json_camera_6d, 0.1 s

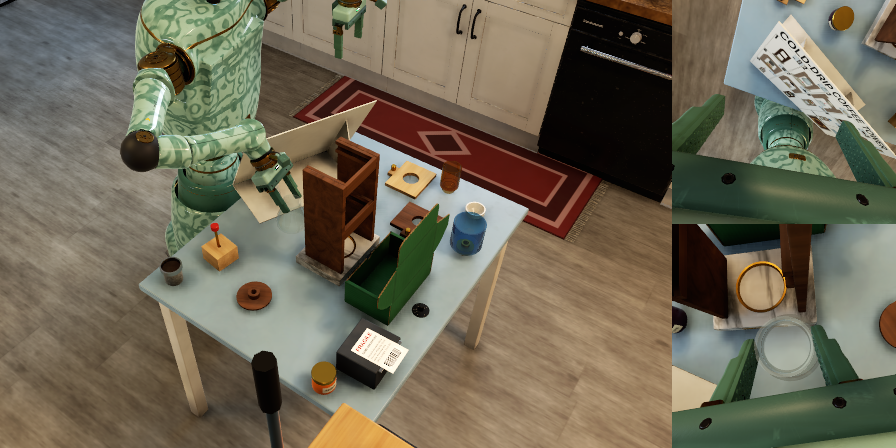R -120 -60 1763, 46 77 44, -46 63 -62, 52. L 35 -496 1819, -1 70 72, -46 64 -62, 110. Base. Camera 1402, 1 -70 -72
{"right": {"position": [-0.120, -0.060, 1.763], "rotation": [0.756, -0.088, -0.649, -0.461, 0.632, -0.623], "gripper": 0.052}, "left": {"position": [0.035, -0.496, 1.819], "rotation": [0.890, 0.334, -0.312, -0.456, 0.635, -0.623], "gripper": 0.110}, "base": [0.000, 0.000, 0.000]}

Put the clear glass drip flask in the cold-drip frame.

{"right": {"position": [-0.072, -0.062, 1.781], "rotation": [0.723, -0.045, -0.689, -0.531, 0.603, -0.596], "gripper": 0.042}, "left": {"position": [0.035, -0.496, 1.819], "rotation": [0.890, 0.334, -0.312, -0.457, 0.635, -0.623], "gripper": 0.110}, "base": [0.000, 0.000, 0.000]}
